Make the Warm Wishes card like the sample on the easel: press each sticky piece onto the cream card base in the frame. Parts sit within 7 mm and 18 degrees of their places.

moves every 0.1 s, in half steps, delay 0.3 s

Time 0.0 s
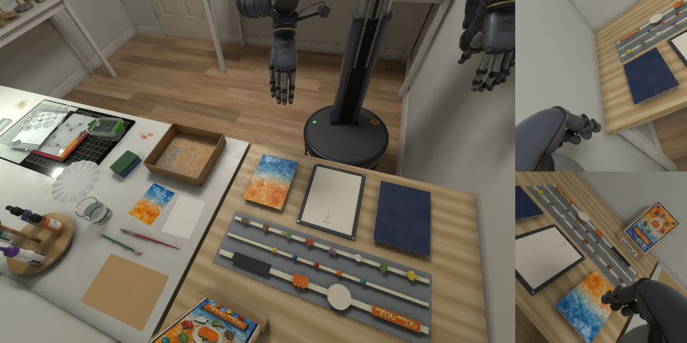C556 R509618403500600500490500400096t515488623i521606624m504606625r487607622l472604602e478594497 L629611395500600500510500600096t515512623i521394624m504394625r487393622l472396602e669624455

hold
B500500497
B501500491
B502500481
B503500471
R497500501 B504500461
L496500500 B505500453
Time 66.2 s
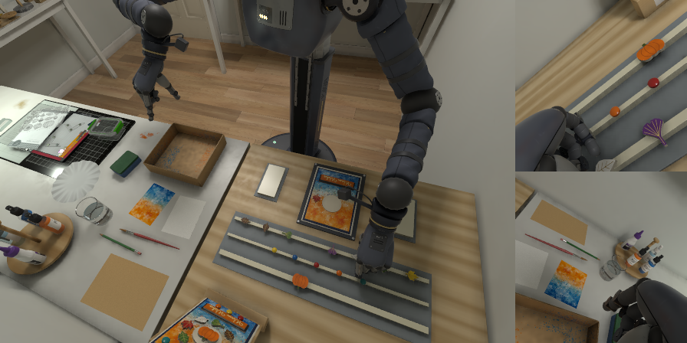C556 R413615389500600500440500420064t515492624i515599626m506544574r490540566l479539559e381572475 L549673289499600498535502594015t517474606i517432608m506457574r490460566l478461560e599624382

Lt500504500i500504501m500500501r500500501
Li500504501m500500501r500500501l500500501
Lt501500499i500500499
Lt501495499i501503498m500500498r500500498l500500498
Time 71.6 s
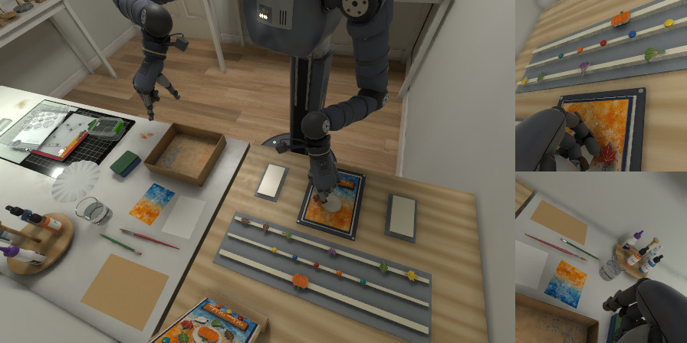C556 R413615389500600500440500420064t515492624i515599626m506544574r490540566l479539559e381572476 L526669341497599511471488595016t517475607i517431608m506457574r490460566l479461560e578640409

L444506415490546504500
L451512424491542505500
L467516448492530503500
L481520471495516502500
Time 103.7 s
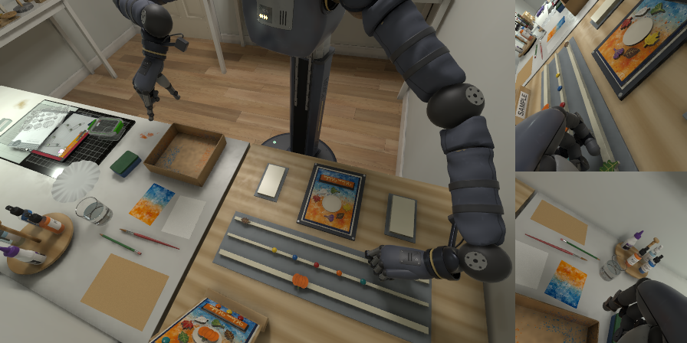C556 R413615389500600500440500420064t515492624i515599626m506544574r490540566l479539559e381572476 L563672283493599488594502465015t517474607i517432608m507457574r490460566l479461560e592597349

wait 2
L499498502t501496500i501505500
Lt500491500i501508500
L502498501t500497499i500503499m500500499r500500499l500500499
Li500503500m499500500r500501500l500500499
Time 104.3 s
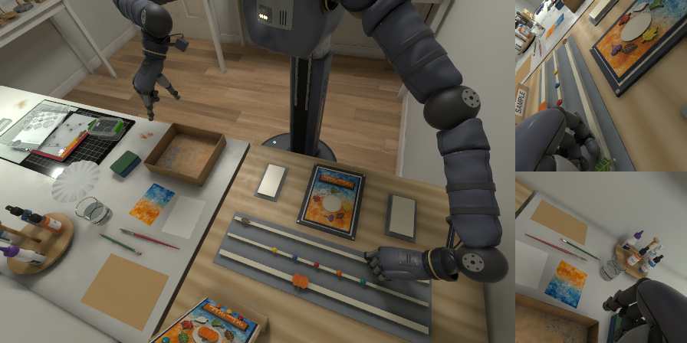C556 R413615389500600500440500420064t515492624i515599626m506544574r490540566l479539559e381572475 L562673283493599488593502465015t517474607i517432608m507457574r490460566l479461560e591598349

Lt500504499i500501499r500501500l500500499
Lt500501499i500504499m500500499r500500499
Lt500498501i500503500m500500501r500499500l500500501
Lt500496501i500504501
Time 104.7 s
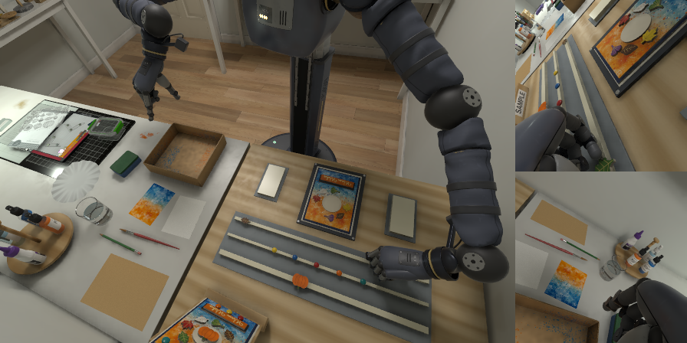C556 R413615389500600500440500420064t515492624i515599626m506544574r490540566l479539559e381572475 L563673283493599488593502465008t517470606i518437608m506457574r490460566l479461559e592597349

L500492500i500500501r500500501
L499484502t500499499i500502499m500500499r500500499l500500499
L493482508499494502500t501498498i501504497m500500497r500500497l501500497
L484482519500488500500
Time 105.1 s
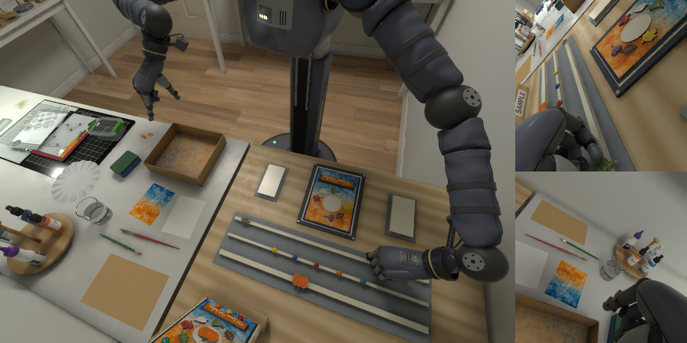C556 R413615389500600500440500420064t515492624i515599626m506544574r490540566l479539559e381572475 L563673283493599488593502464006t517470607i518440608m506457574r490460566l478461560e592597349

L470484537500480500500t501496498i501506497m500500497r500500497l501499497
L454488555500472500500t500496498m500500497r500500497l501500497
L442492569500464500500i501505498m500500497l500500498
L431494580499458502500m500500497r500500497l500500498e557428525
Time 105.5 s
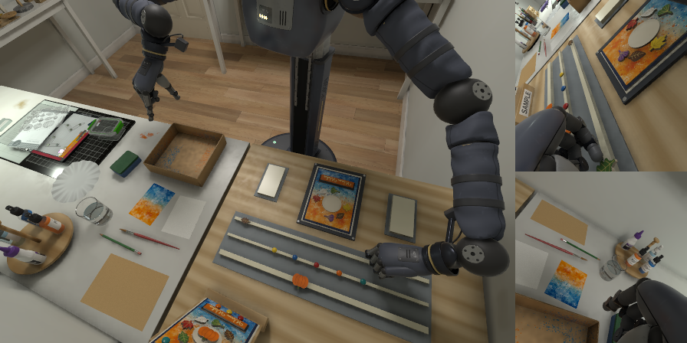C556 R413615389500600500440500420064t515492624i515599626m506544574r490540566l479539559e381572475 L561670284493599488595502468006t518469607i518440608m506457572r490460564l479461558e598595352

L430498582499460502500
L446500565499468502500t499496498m500500497r500499498l500499498
L459502548499474502500
L464502542502476501500
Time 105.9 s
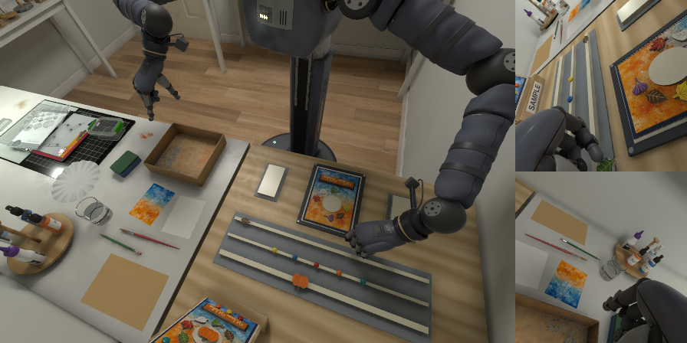C556 R413615389500600500440500420064t515492624i515599626m506544574r490540566l479539559e381572475 L549668299498599486600501495006t518469607i518440608m506457568r490460561l479461555e612584359

L465500540502478501500i501506497m500499499r499499499l500499499
L467502539500480500500
L467504539500480500500
L467508539500480500500
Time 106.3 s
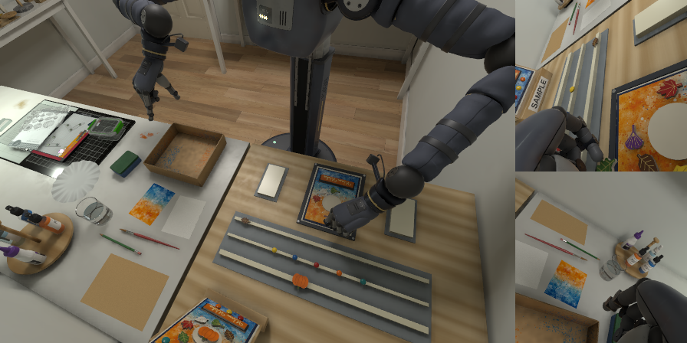C556 R413615389500600500440500420064t515492624i515599626m506544574r490540566l479539559e381572475 L540668310500599486599502514006t518469607i518440609m506457566r490459559l479460553e615576360

L468508537499480502500
L473512530499482502500e503546520
L480518522500486500500e500550522
L488520514500490500500e496540516
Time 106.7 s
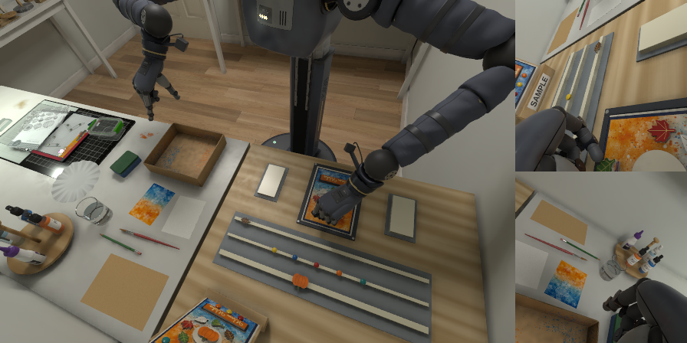C556 R413615389500600500440500420064t515492624i515599626m506544574r490540566l479539559e381572475 L532669320503599486595502531006t517469607i518440609m506456565r490458558l478459552e615578360

L493518506e497524507
L499512502
hold
hold
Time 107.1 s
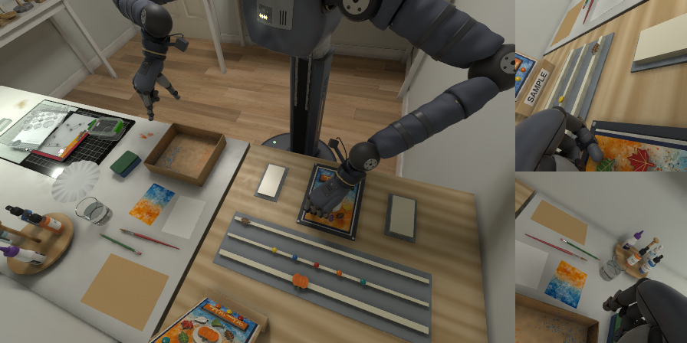C556 R413615389500600500440500420064t515492624i515599626m506544574r490540566l479539559e381572475 L527672326503599487591502541006t517469607i518440609m506456565r490458558l478459552e615588364

hold
Lt500498499i501503499
Lt501500500i500501500
L501498498t500502500i500498500
L500496500t500504501i500497500
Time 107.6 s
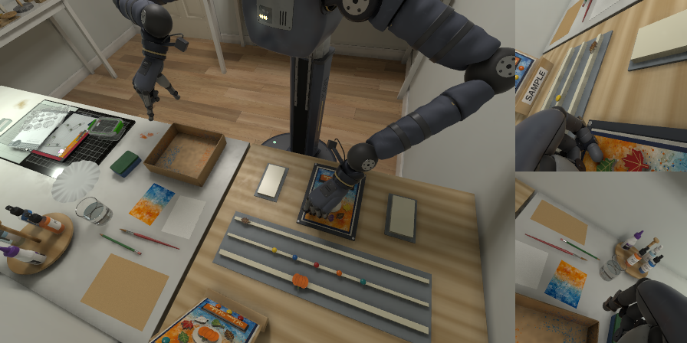C556 R413615389500600500440500420064t515492624i515599626m506544574r490540566l479539559e381572475 L527674326503599487591503541006t517469607i518440609m506456565r490458558l478459552e614589364

L504494501501500496500t499505500i499494500
L509492506504498491500i499494499m500501505r500501504l500500502
L519492512507498481500t500501499i499496499m500500506l500500503
L526496515512498477500m500501507l500501504
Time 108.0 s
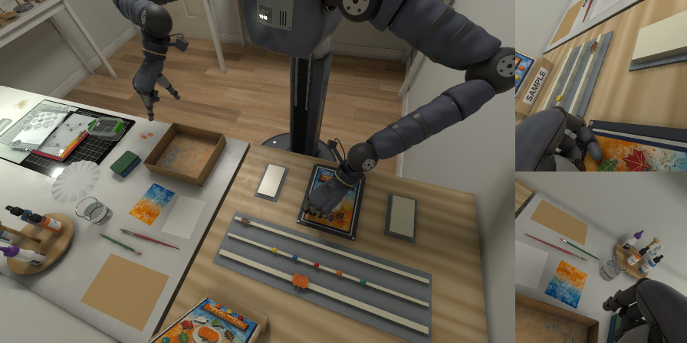C556 R413615389500600500440500420064t515492624i515599626m506544574r490540566l479539559e381572475 L527673326504599487591502541010t518472608i518437609m506456565r490458558l478459552e615589364

L520506510509500484500m500500505r500500502l500500503
L507516505503500493500r500500502l501502503
Lr500500502l501501503
Lm500500501r500500502l501501503
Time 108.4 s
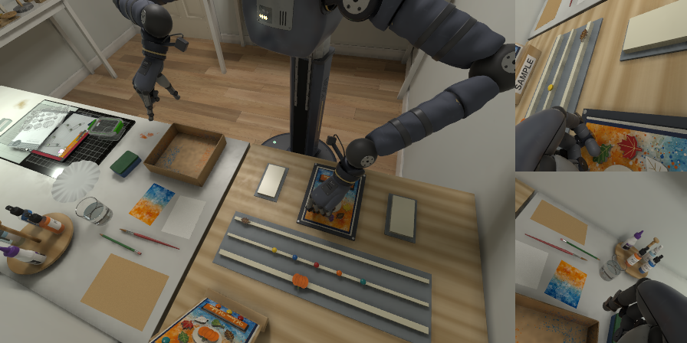C556 R413615389500600500440500420064t515492624i515599626m506544574r490540566l479539559e381572475 L532672328517598493590488542014t517474607i517432608m506457572r490459562l478459556e614586363

Lr500500502
hold
Li500499502r500500501
L504496501
L501482503
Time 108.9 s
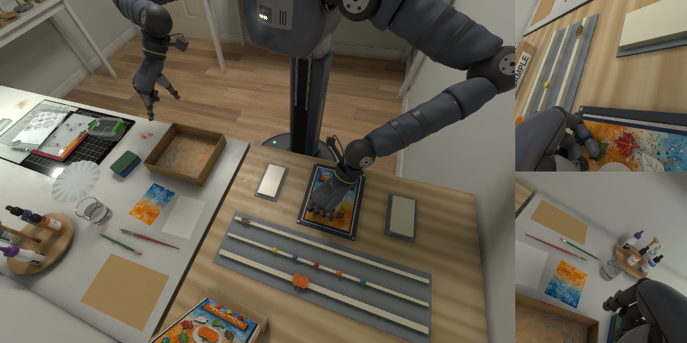C556 R413615389500600500440500420064t515492624i515599626m506544574r490540566l479539559e381572475 L532673328518598493590486542013t517473607i517434606m506457574r490459565l479461560e614587362

L490478498500496500500
L476480495501492503500
L450484491502482505500
L422488486501472509500i500500499
